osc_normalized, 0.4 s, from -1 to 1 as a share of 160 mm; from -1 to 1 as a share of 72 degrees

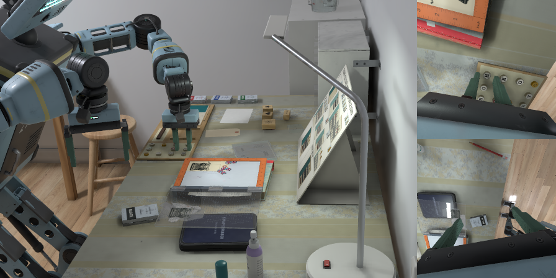R 438 -337 253, -2 -2 -100, -94 -35 2, 110. L 498 195 40, -1 0 -100, -100 0 1, 29. Base. Camera 936 -1486 808, -19 90 -40, 98 17 -7

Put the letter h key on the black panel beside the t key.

[0.000, 0.000, 0.000, 0.000, 0.000, 0.000, -1.00, -0.004, 0.002, -0.077, 0.000, 0.000, 0.000, 0.46, 0.000, 0.000, 0.000]
